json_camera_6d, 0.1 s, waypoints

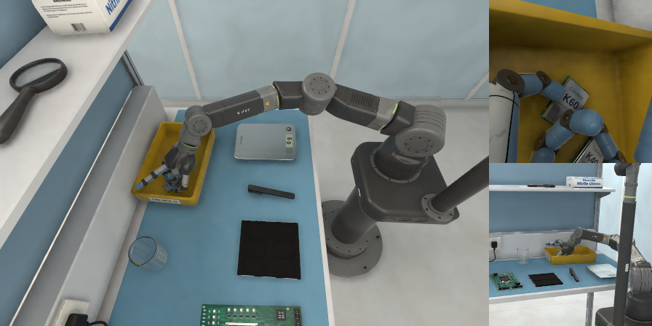R -249 75 806, -45 79 41, -64 -61 47, 29, tips 0 -20 133, 115 0 129, 0 26 132, 20 0 94. Camera 1582, -7 -56 -82
{"arm": {"position": [-0.249, 0.075, 0.806], "rotation": [-0.623, 0.055, -0.780, -0.642, -0.606, 0.470], "gripper": 0.029, "thumb": [0.000, -0.020, 0.133], "index": [0.115, 0.000, 0.129], "middle": [0.000, 0.026, 0.132], "ring": [0.020, 0.000, 0.094]}}

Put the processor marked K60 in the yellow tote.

{"arm": {"position": [-0.249, 0.075, 0.806], "rotation": [-0.621, 0.043, -0.782, -0.639, -0.606, 0.474], "gripper": 0.031, "thumb": [0.000, -0.021, 0.133], "index": [0.115, 0.000, 0.129], "middle": [0.000, 0.028, 0.132], "ring": [0.020, 0.000, 0.094]}}
